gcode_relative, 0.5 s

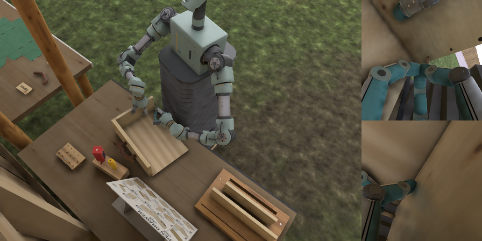R 414 0 808, 0 1 -100, 3 -100 -1, 8, tips 0 -16 145, 4 9 140, -5 9 141. L 338 42 798, 1 -97 -25, 1 -25 97, 0, tips 0 3 142, 6 -6 143, -6 -6 143. Base. Camera 766 823 2141, -32 -40 -86, -80 60 2

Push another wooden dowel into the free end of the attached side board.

T1 G91 G1 X-0.1 Y0.3 Z0.1 A0.0 B0.0 C0.0 S43.9
T2 G91 G1 X0.1 Y-9.0 Z-0.1 A0.0 B0.0 C0.0 S7.1
T2 M100 (index) -8.0 5.8 -10.9
